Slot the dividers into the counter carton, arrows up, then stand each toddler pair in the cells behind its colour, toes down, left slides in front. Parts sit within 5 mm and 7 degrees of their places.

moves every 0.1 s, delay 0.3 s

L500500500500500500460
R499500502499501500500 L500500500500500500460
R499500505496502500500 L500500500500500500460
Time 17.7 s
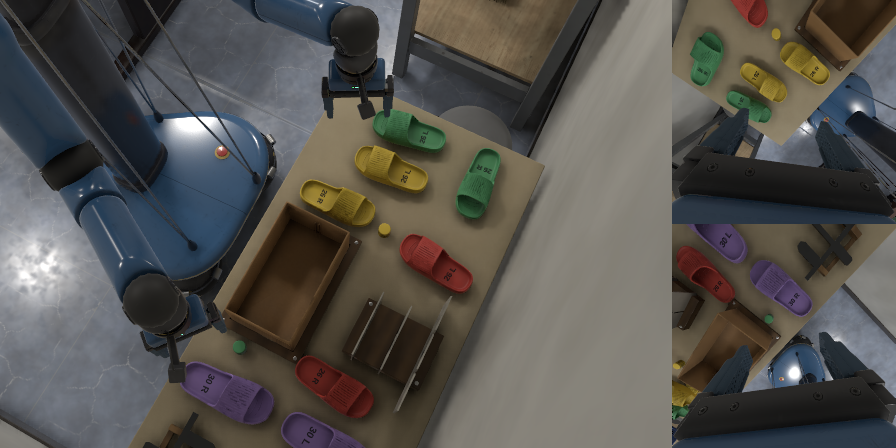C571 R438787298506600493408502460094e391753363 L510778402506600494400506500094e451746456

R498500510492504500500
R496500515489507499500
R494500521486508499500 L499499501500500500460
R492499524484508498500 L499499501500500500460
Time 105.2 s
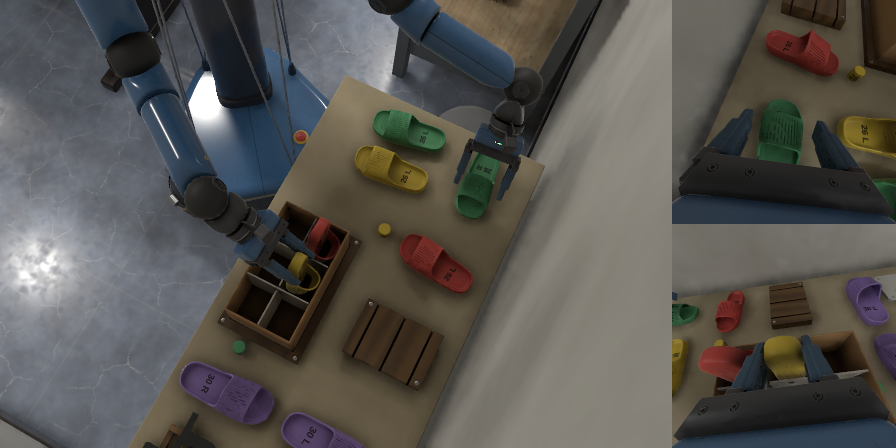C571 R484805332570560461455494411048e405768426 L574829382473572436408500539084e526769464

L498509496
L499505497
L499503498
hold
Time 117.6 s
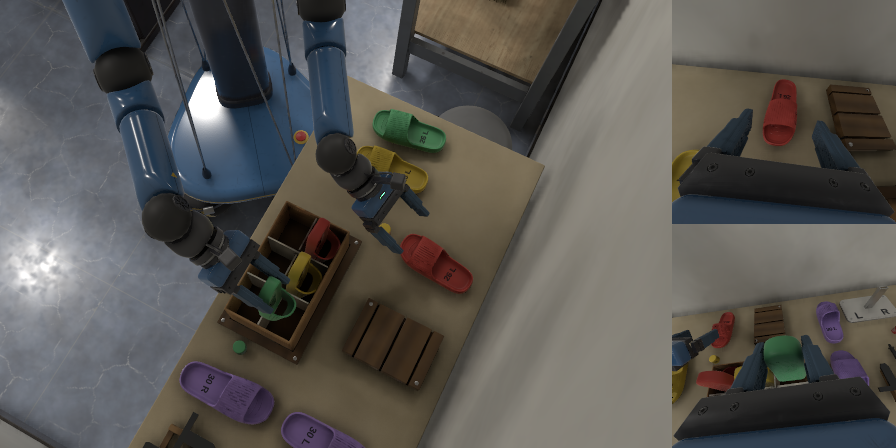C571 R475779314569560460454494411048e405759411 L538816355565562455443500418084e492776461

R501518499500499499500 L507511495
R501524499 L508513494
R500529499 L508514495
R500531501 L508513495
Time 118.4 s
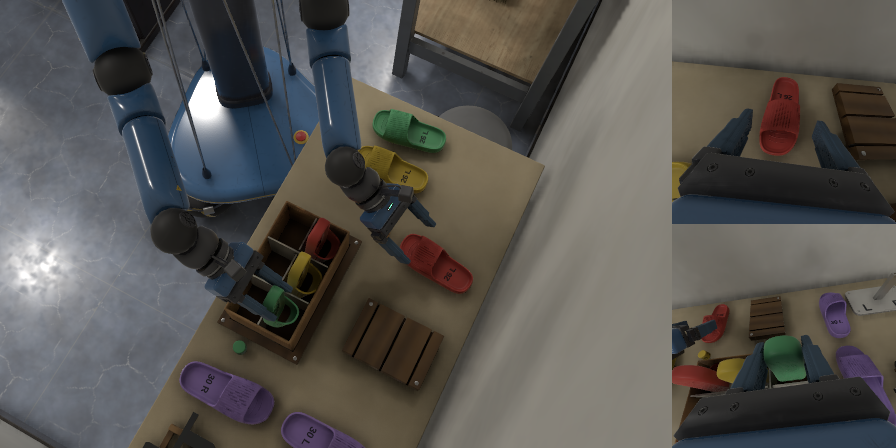C571 R475794314570559461455494411048e405759411 L542824351565561455443500418084e494774456

R499513500499500500514 L508513495
R499505501 L508513495
R500501501 L507511495500500500487
L505509497
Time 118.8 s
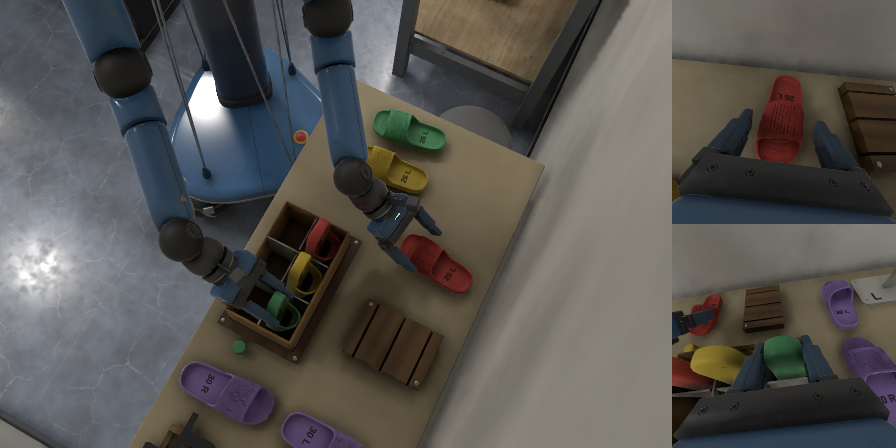C571 R475806314570559461455494411048e405758410 L546830348564561455442500418084e495772451

L503505497
hold
L500500500
L500500501500500500483
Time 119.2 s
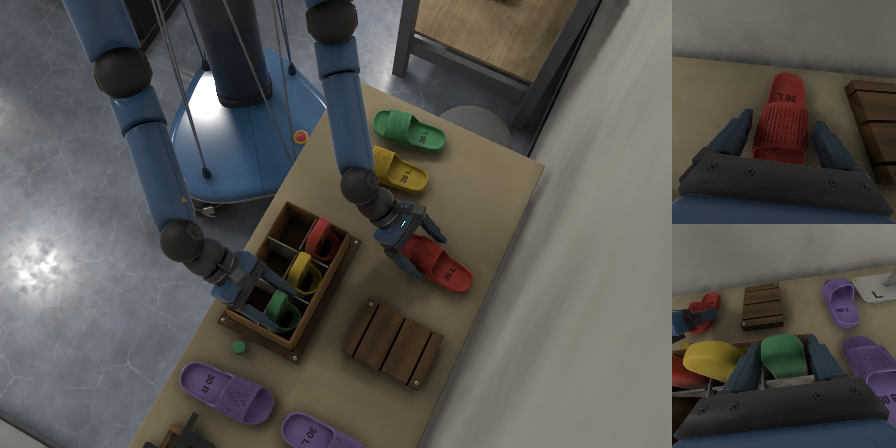C571 R475808314570559460455494411062e405758410 L549835346564561454442500418080e497769446

hold
R500499500500500500507
hold
hold
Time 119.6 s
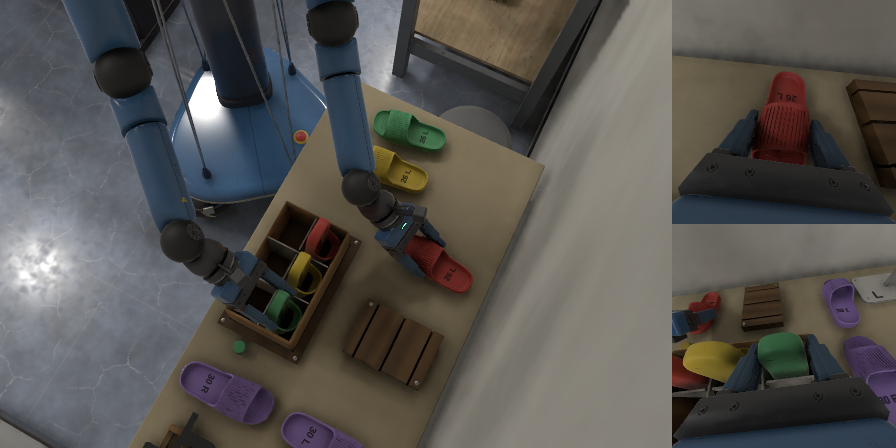C571 R475808314570559460455494411062e405758410 L549836346564561454442500418068e498769445

hold
hold
hold
hold
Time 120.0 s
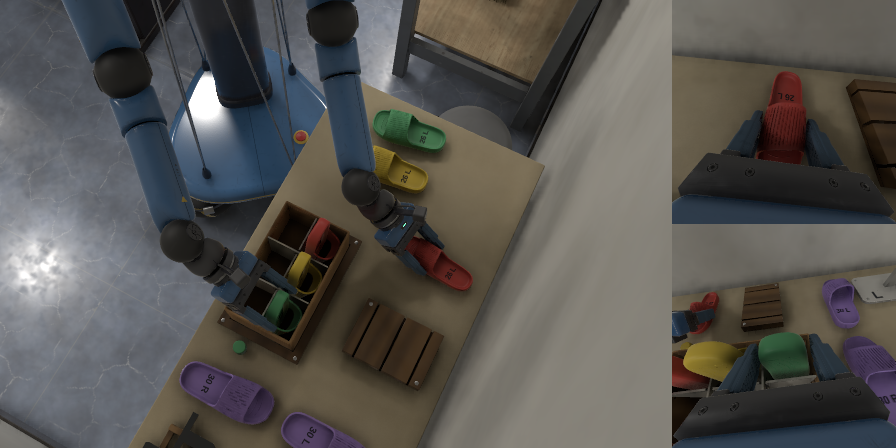C571 R475807314570559460455494411069e405758410 L549836346564561454442500418058e498769445

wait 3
R496494502 L500492500
R492487505 L500483499
R488476508501499499500 L499473500498500499500
R488467510501498498507 L498467500495501498500
R494465512501495496500 L496470499491503497500
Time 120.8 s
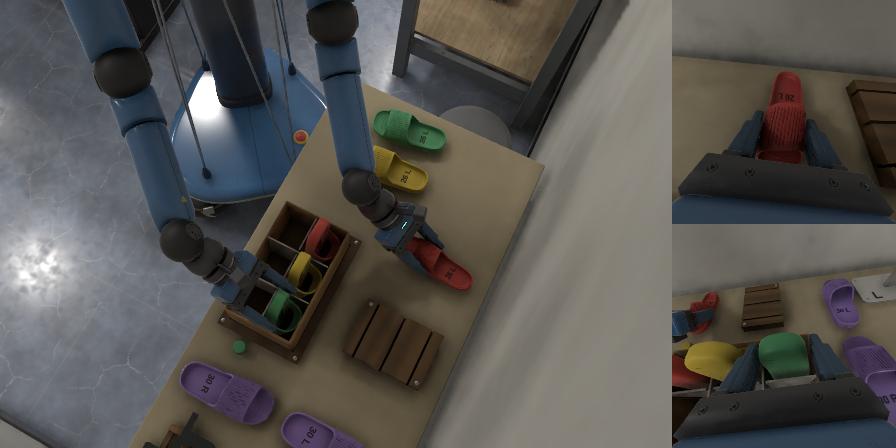C571 R475806314570559461455494411069e405759411 L550835346564562454442500418057e497769446

R501467513502491494500 L494476499487505496500
R507468512502487492500 L493481499485506496500
R510469512502486491500 L492482498484507496500
R510471513503486490500 L490482498484509496500
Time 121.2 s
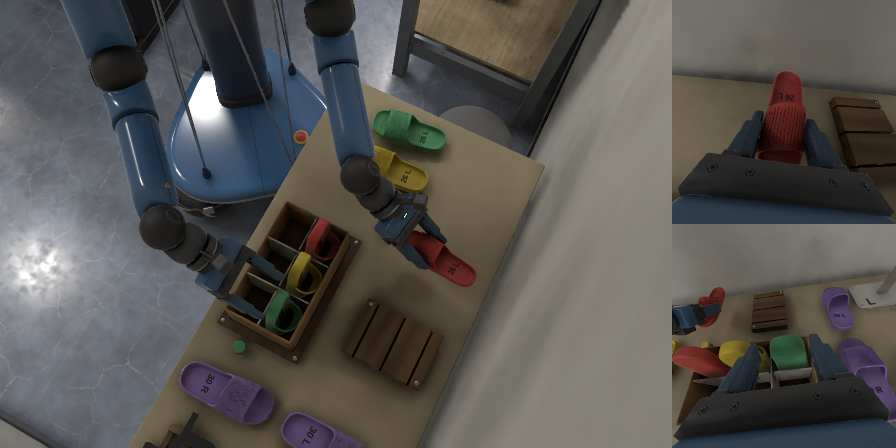C571 R470794318574557464458496409069e401763415 L549822346565556449440495420056e496772453

R510471514503485490500 L489481499485510497500
R509470515503485490500 L489480499485510497500
R509469515503485490500 L488480499486511498500
R508470514503486491500 L487480500487513499500
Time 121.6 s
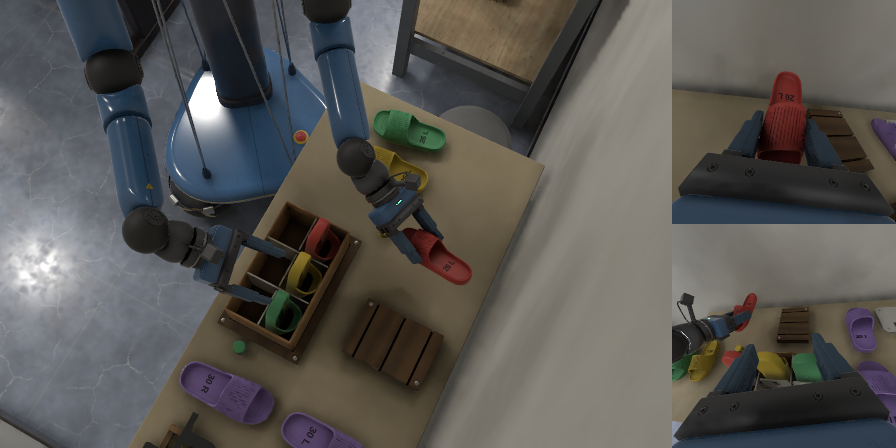C571 R474781324586548482477504403076e400760411 L545814345561538431431482430056e494776463

R508470514503486491500 L486479500487513500500
R508470514503485490500 L486479500488514500500
R508470514502485490500 L485478500489515500500
R508470514502486490500 L485478501490515500500
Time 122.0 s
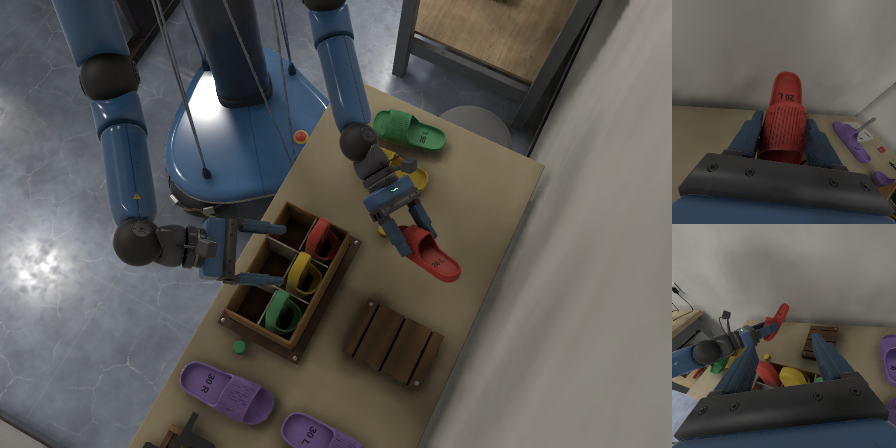C571 R478767330594535504500510400076e401754405 L539805344548521415420470448056e493778471

R507470515503486490500 L485477501491515500500
R506471514503486491500 L484478502491516500500
R506473512502487492500 L484477502491517500500
R504479509502490493500 L484477502492517499500
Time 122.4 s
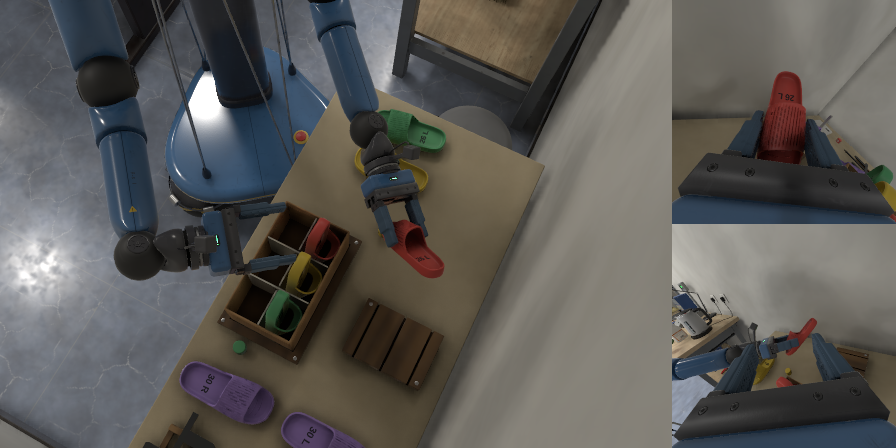C571 R481754336595520526524512404076e403747398 L533796344528506404411463472056e493779476

R503487507501494496500 L484478502493516499500
R501494504501497498500 L484478502493516499500
L484478503492517499500
L484479503492517499500
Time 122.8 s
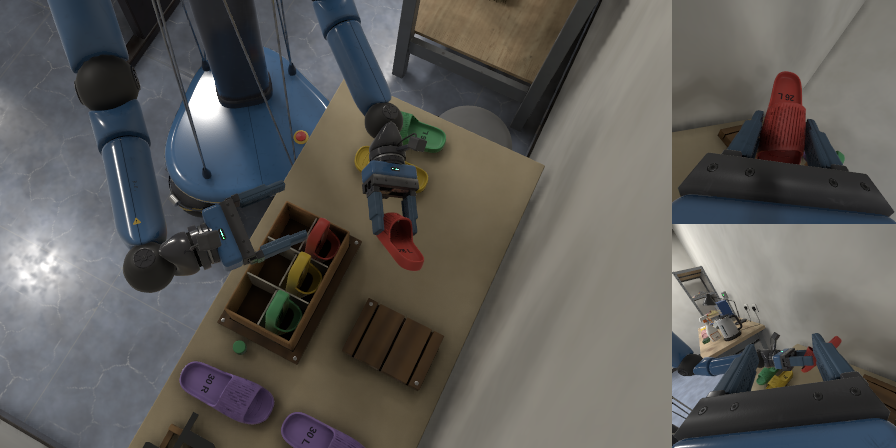C571 R484743341590507543543511410076e407738392 L526787345503493400408462499056e494779477

L484480503493517498500
L485481504494517498500
L485481504493517498500
L486481504493517497500
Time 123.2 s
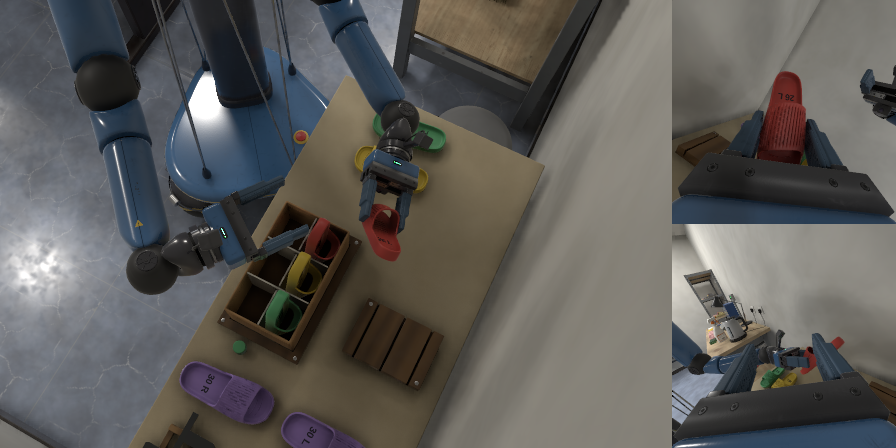C571 R484741342589505546545511411076e407737392 L519777346478482404410465527056e496778474

L486481504493517497500
L486482504493517498500
L486483505494517498500
R500499500 L487483505494517498500
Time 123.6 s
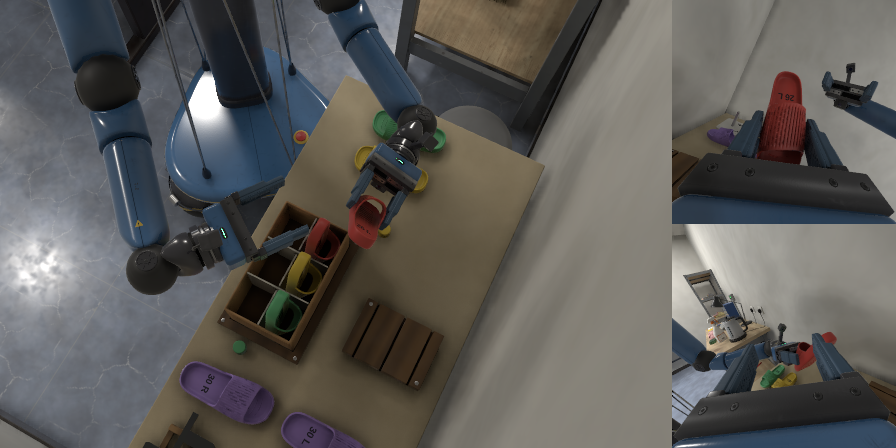C571 R484742342589505546545511411076e407737392 L512769348454474415419472552056e500777468

L488484506494517498500
L489485506494516498500
L490486505494515498500
L492489504496511499500
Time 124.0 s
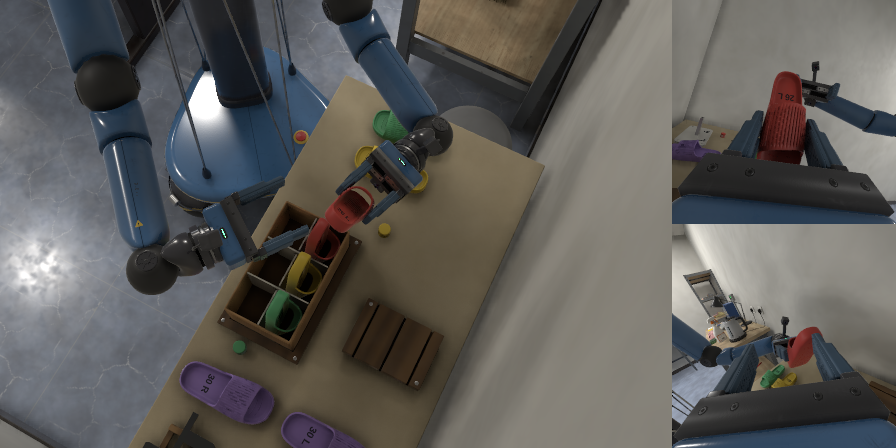C571 R484742342589505546545511411076e407737392 L506762350433469432435480573056e506773459

L495493503498507500500
L497497502499504500500
hold
hold
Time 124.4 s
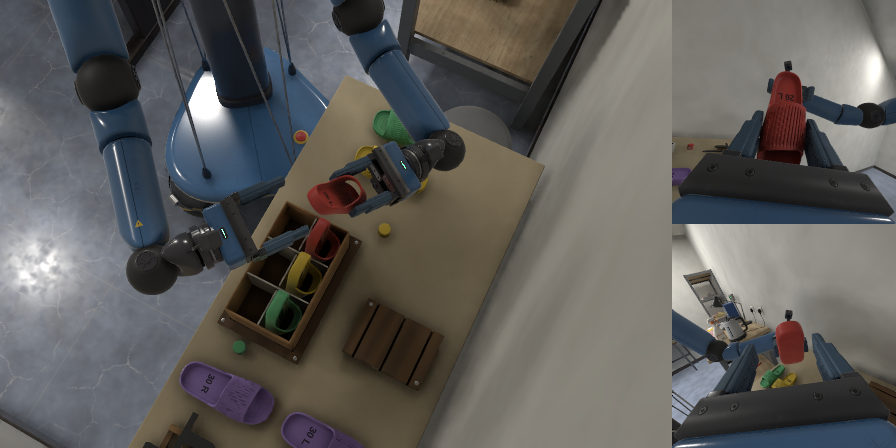C571 R484741342589505546545511411076e407737392 L502756352420466451452488587056e510769451

hold
hold
R506500503
R514501507
R522502511501499501500
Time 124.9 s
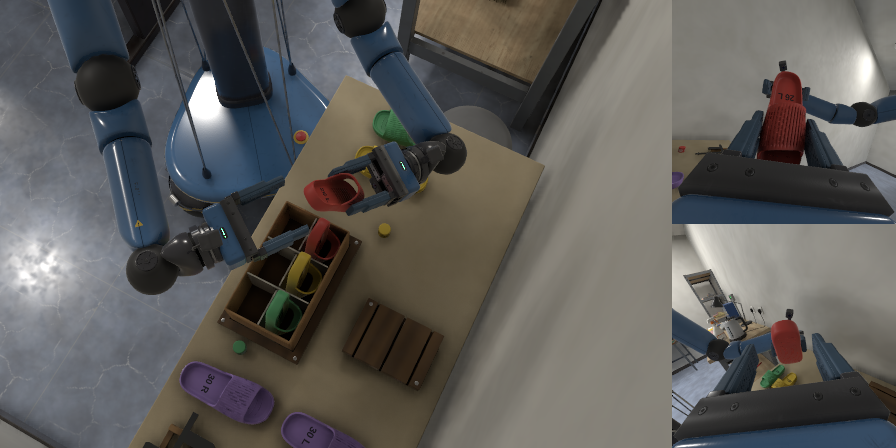C571 R484741342589505546545511411076e407737392 L501755353418466454455489589056e511768449

R526501513501499501487
R523501511
R516501509501500500500
R508500504
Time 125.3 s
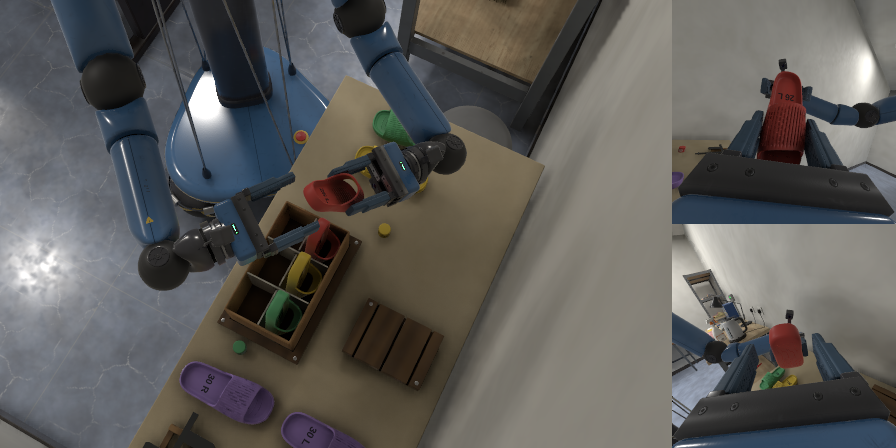C571 R489742345588506546546512412076e410737393 L501755352418466454455489588056e511768449

hold
hold
R499500501500500500483
hold
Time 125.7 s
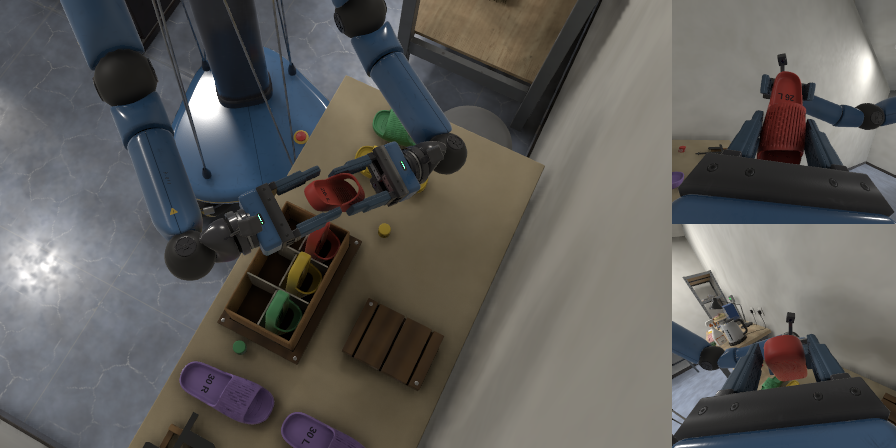C571 R497742349588505547546513412063e414738395 L501755353418465454455489588056e511768449

hold
hold
R500499500500499500497 L500499500500500500520
hold
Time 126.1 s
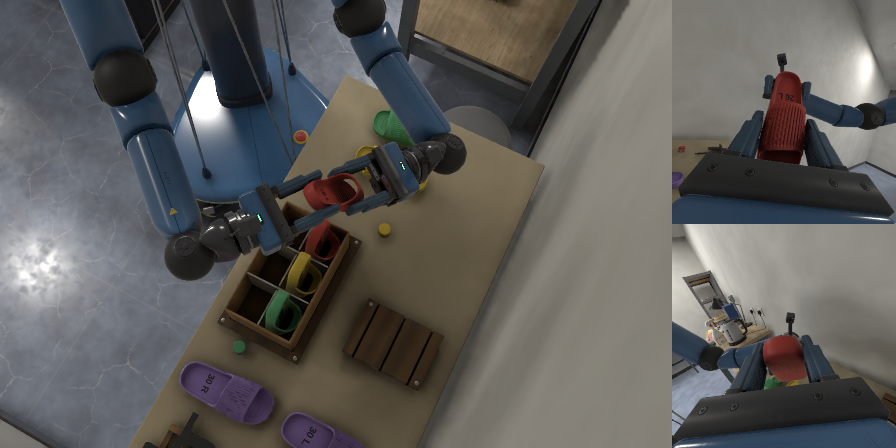C571 R497742349588505547546513412049e414738395 L501755353418466454455489589056e511768449

hold
hold
hold
hold
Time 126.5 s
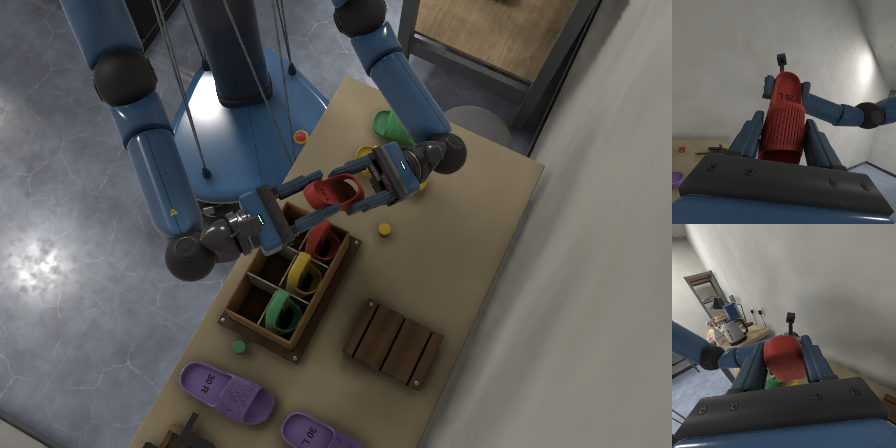C571 R497742348588505547546513412047e414737394 L501755352418466454455489589055e511768449

R499500500 L501500501
R495500499500501500500 L506502504
R491500499500502501500 L512505507500499500508
R487502501499505503500 L517509511500496500500
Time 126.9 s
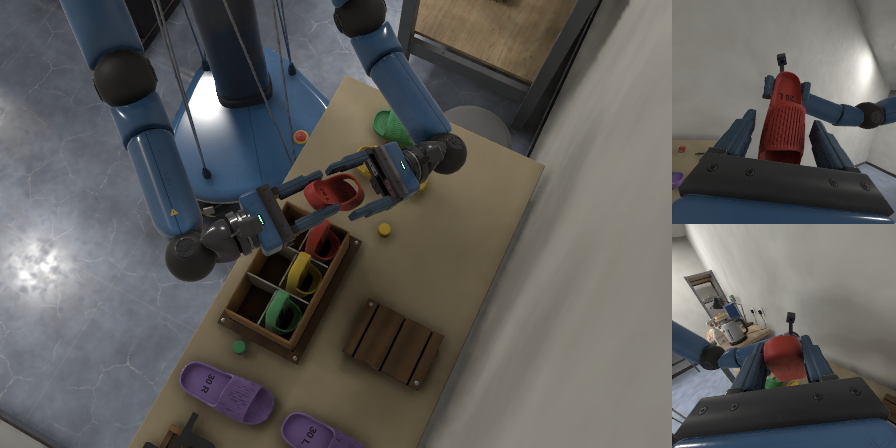C571 R497742349588505547546513412048e414737394 L501755352418466454455489589075e511768449

R485504504499508505500 L519512514501493500500
R484506510499511507500 L514512514502489500500
R485509513499513508500 L507510512503485501500
R487514513499514508500 L504509512504483502500
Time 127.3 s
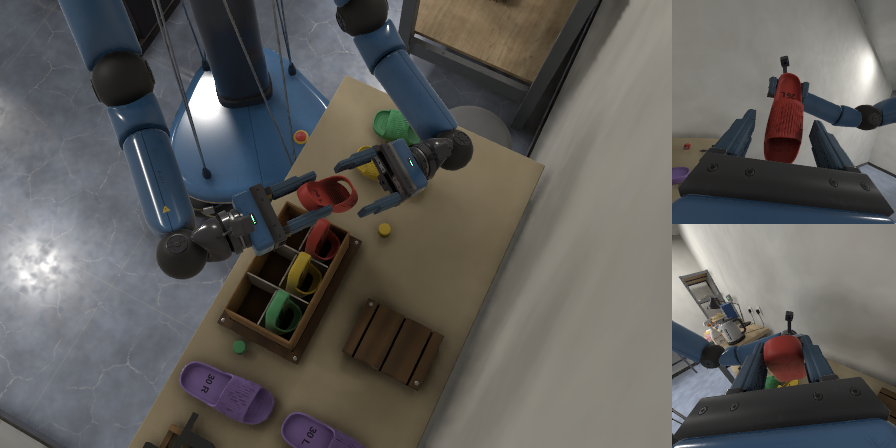C571 R494743348590508544543514411048e411742397 L506758355419466452452489587075e512769451

R488517511499515508500 L503509511505483503500
R490520508498515508500 L504511511505483503500
R492522506498514508500 L505511511505483504500
R493524505499514508500 L505511511506483505500
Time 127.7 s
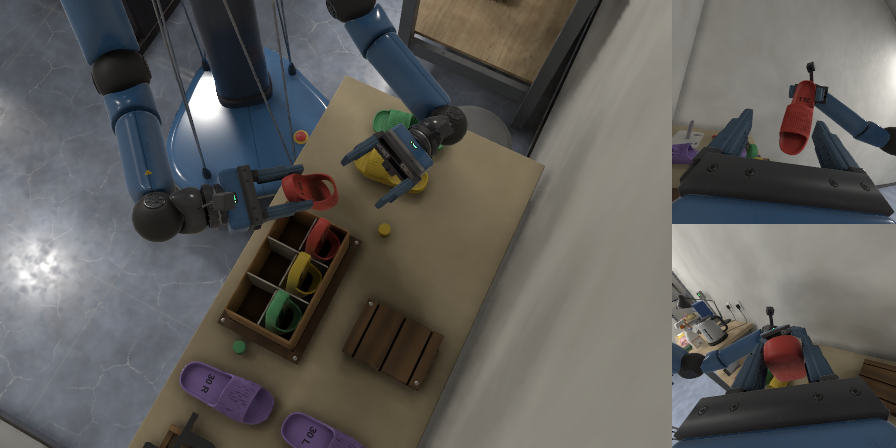C571 R487748353595519526523516404048e405758410 L511763361432467435436485575083e505775465

R492525504499514508500 L504511512506483505500
R492525504499514508500 L504511513506484505500
R492524504499514509500 L504511514506484505500
R492524504499514509500 L504513514507484505500
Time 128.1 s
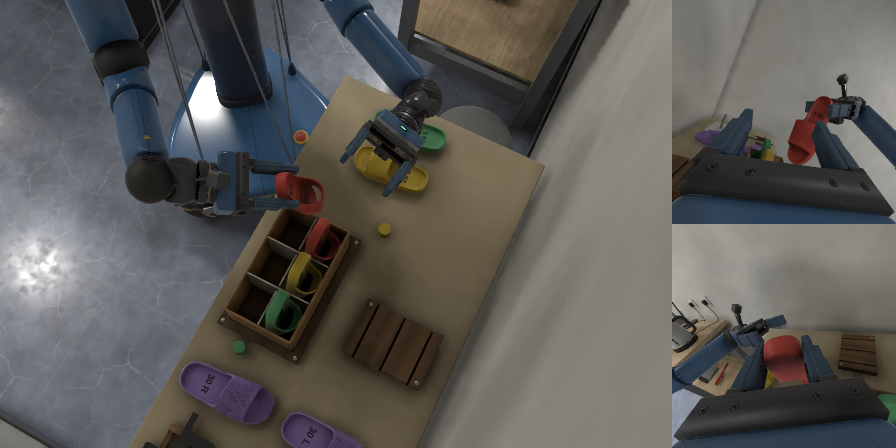C571 R483757355595532504499515401048e400768423 L513768365453470417420475554083e495779480

R493525503499515508500 L504514515507484506500
R493524503499514508500 L505514516507484506500
R492521503498513508500 L505514517508485505500
R494516502498510506500 L505514518508485505500
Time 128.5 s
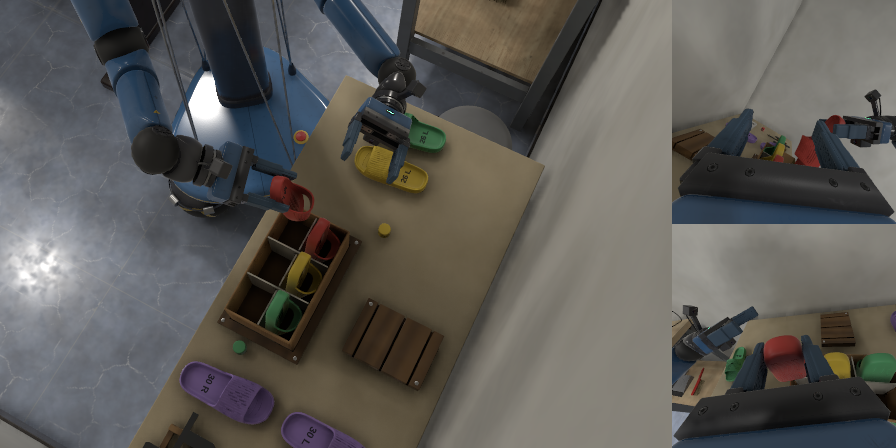C571 R480768357588544483476512404048e398773435 L514773371477477405412464530083e485779494

R496510502499506503500 L505515519508484505500
R498504501 L505517519508484504500
L505517520509485504500
L505518521510485504500
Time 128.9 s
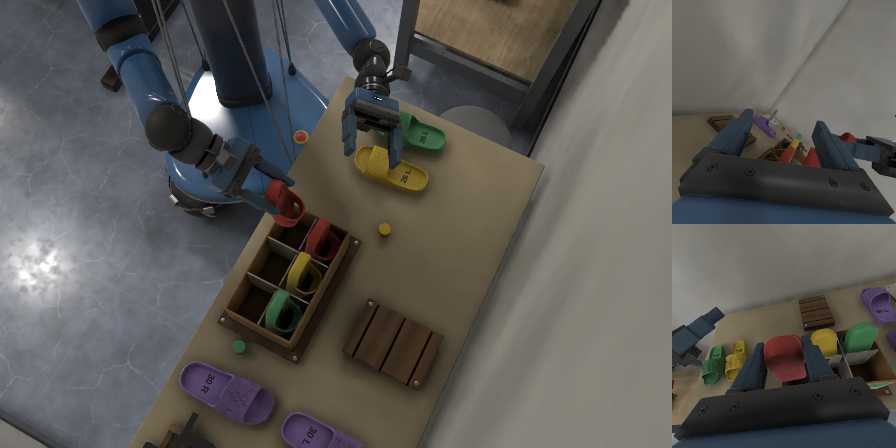C571 R477778358578552466457506410048e395776444 L517779379502487401411455504083e479777508

L505518522510485503500
L504518524511486502500
L504518524511486502500
L505519524512486502500
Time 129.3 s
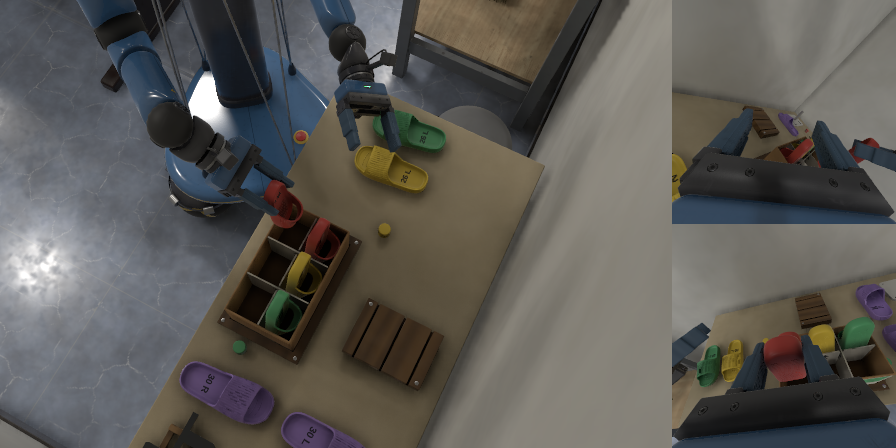C571 R476779358577553464455505411048e395777445 L519787388525502403416450477083e479773520

L505519524513486501500
L504520524514487501500
L504519524514488501500
L504518524514488500500
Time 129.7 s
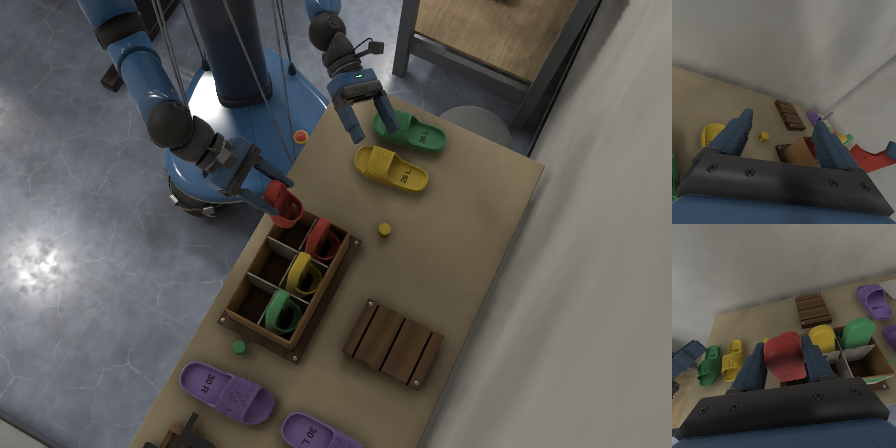C571 R476779358577553464455505411048e395777445 L520795398545519413425454452083e484770528

L503517524514488500500
L502516523515489501500
L503516522515489501500
L503515521514488501500
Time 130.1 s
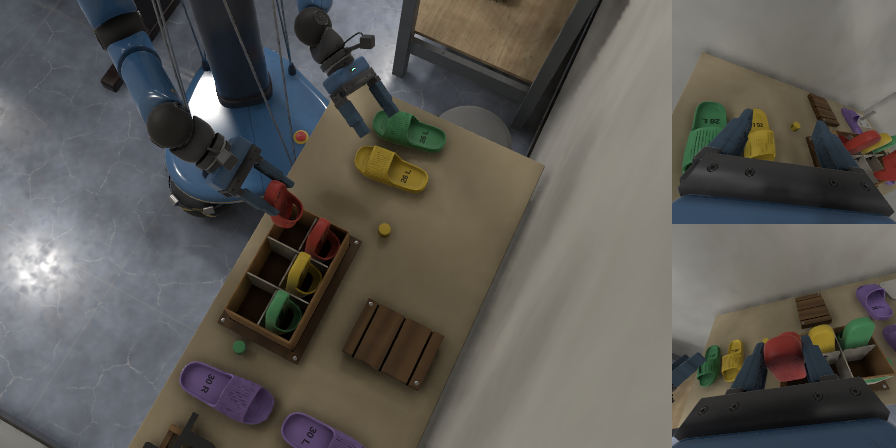C571 R476779358577553464455505411048e395777445 L522803409560536428437466430083e492769530

L502514520514488502500
L501513519514489502500
L501511517513490502500
L501508514510492502500
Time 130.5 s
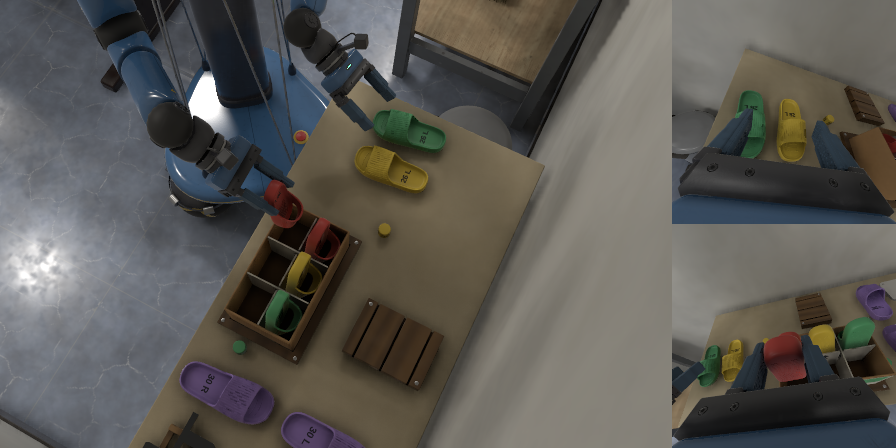C571 R476779358577553464455505411048e395777445 L523810419570550449450482415083e497770527

L500505509506495501500
L500502504503498501500
hold
L500500500
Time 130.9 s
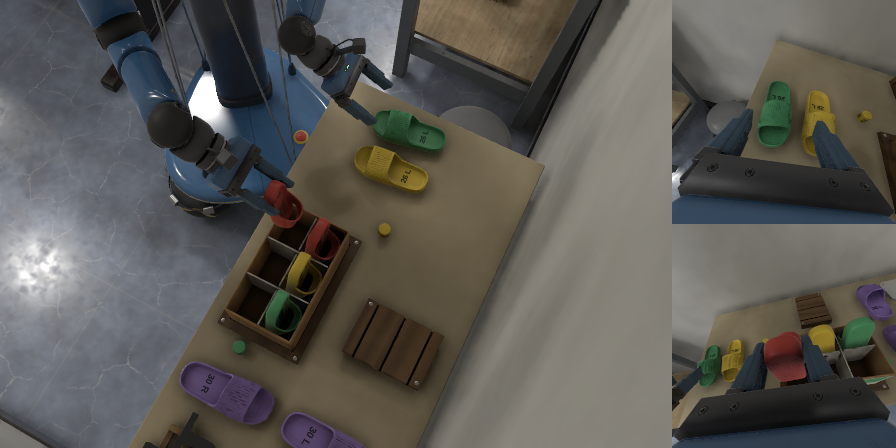C571 R476779358577553464455505411048e395777445 L523815426574560470464498407083e497773522

hold
hold
hold
hold
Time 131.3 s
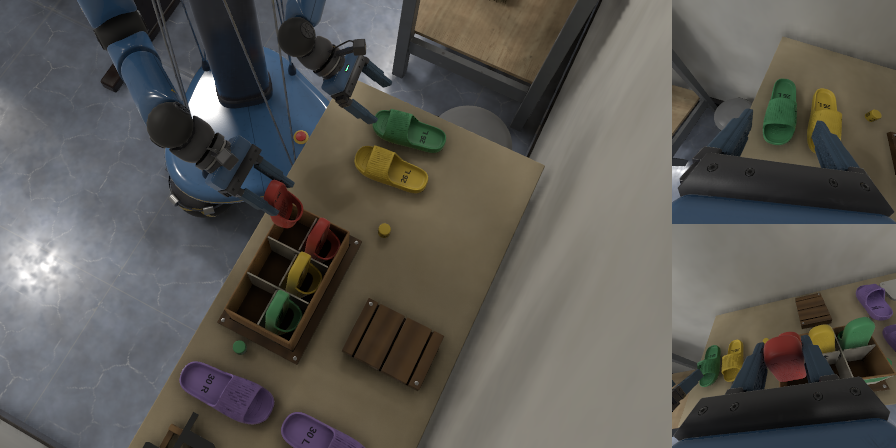C571 R476779358577553464455505411048e395777445 L523816427574562473465500406083e496773521

R500504500 L501502500
R500509500 L503504499
R500517501 L506508498
R500523500500501500500 L508511497
R500526500 L509513497
R500527500 L509513496
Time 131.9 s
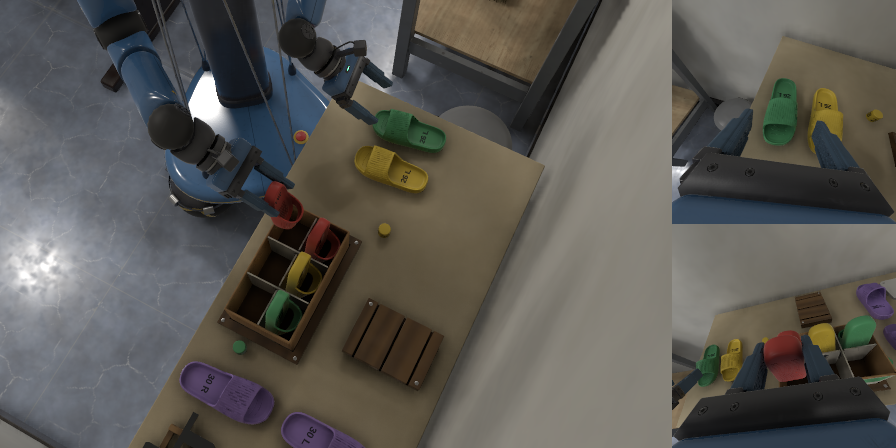C571 R476781358577553464455505411048e395777445 L524817427574562473465500406083e496773521

R500528500 L510513497
R499527500 L510513497
R499526500 L509514497
R500524500 L509514496
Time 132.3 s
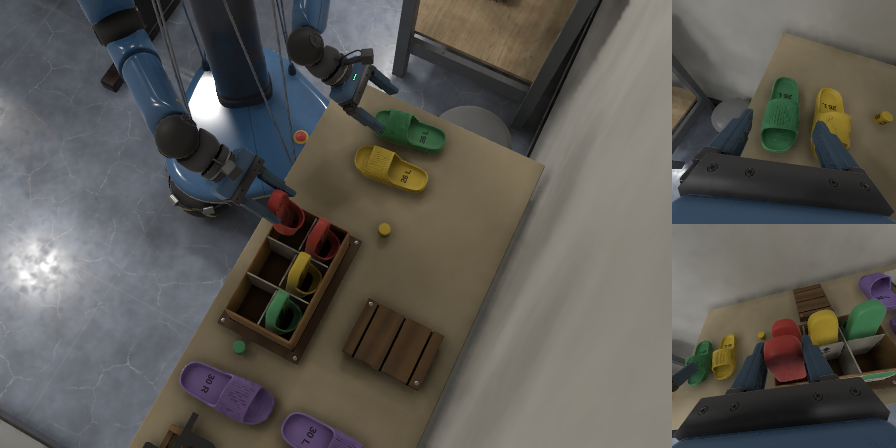C571 R476792358577553464454505411048e393778448 L528822426574562473465500406083e493774520

R500518501 L510513496
R500512501500501500514 L510513497
L509513497
L508512497500500500488
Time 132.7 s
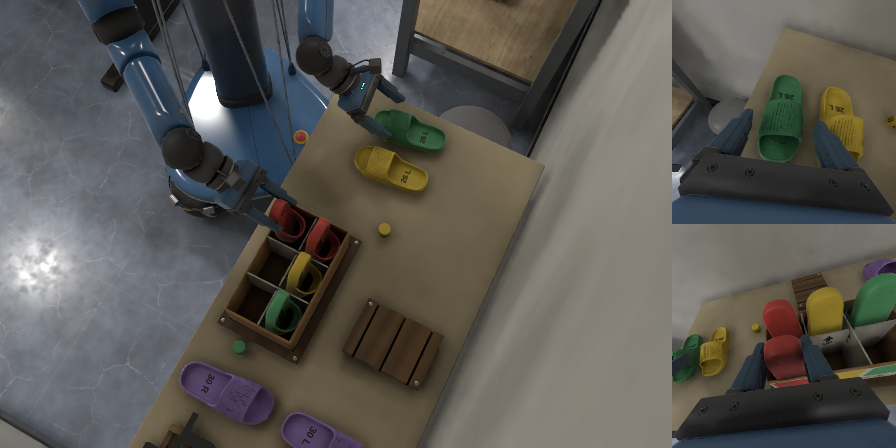C571 R476804358577553464454505411048e393778450 L532829424574562473465500406083e490774518

L506509498
R499500500 L504506499
hold
R500500500
